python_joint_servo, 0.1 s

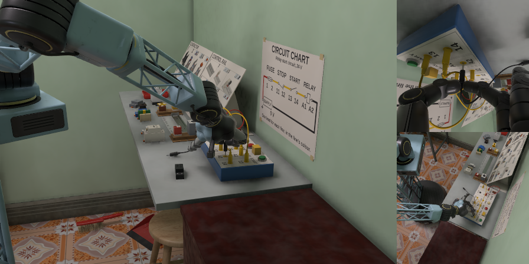R joints 100 69 64 119 -30 19 -156, 587 -326 96, 63 39 -67, -54 84 -2, 3, tips 0 -16 158, 30 106 172, 0 10 161, -30 94 177. Torso joints 566. Camera -226 -1225 565, 58 74 -34, 79 -62 0
arm.servo_j([1.744, 1.200, 1.123, 2.073, -0.515, 0.333, -2.721])
arm.gripper.move(0.003)
arm.move_thumb(0.000, -0.016, 0.158)
arm.move_index(0.030, 0.106, 0.172)
arm.move_middle(0.000, 0.010, 0.161)
arm.move_ring(-0.030, 0.094, 0.177)
torso.move(0.566)

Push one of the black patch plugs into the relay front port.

arm.servo_j([1.738, 1.191, 1.118, 2.078, -0.520, 0.320, -2.719])
arm.gripper.move(0.000)
arm.move_thumb(0.000, -0.008, 0.154)
arm.move_index(0.030, 0.107, 0.171)
arm.move_middle(0.000, -0.001, 0.154)
arm.move_ring(-0.030, 0.093, 0.177)
